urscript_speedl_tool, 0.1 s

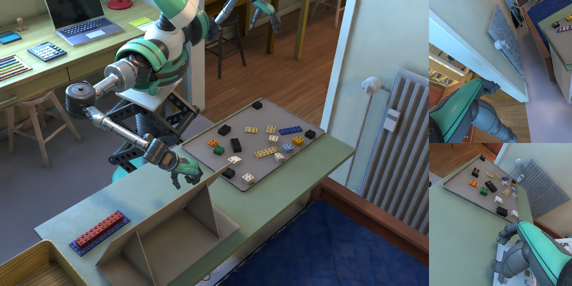R -84 1050 1050, -1 100 0, 86 1 50, 39, tips 15 20 124, 24 74 126, 6 74 125, -10 40 66, -21 39 60. L 244 903 1933, 0 100 0, -92 0 38, 96, tips 15 12 123, 21 -106 124, 4 -106 125, -13 -107 122, -28 -104 102. Base. Camera 1115, 1 64 77, 100 -1 0

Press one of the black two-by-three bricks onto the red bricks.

speedl(in_tool([-0.006, 0.179, -0.002, 0.02, 0.00, -0.73]), a=5) # right
rq_move(152) # right
set_thumb([0.000, 0.000, 0.000]) # right
set_index([0.000, 0.000, 0.000]) # right
set_middle([0.000, 0.000, 0.000]) # right
set_ring([0.000, 0.000, 0.000]) # right
set_little([0.000, 0.000, 0.000]) # right
speedl(in_tool([0.000, 0.000, 0.000, 0.00, 0.00, 0.00]), a=5) # left
rq_move(0) # left
set_thumb([0.000, 0.000, 0.000]) # left
set_index([0.000, 0.000, 0.000]) # left
set_middle([0.000, 0.000, 0.000]) # left
set_ring([0.000, 0.000, 0.000]) # left
set_little([0.000, 0.000, 0.000]) # left
set_base([0.000, 0.000, 0.00])
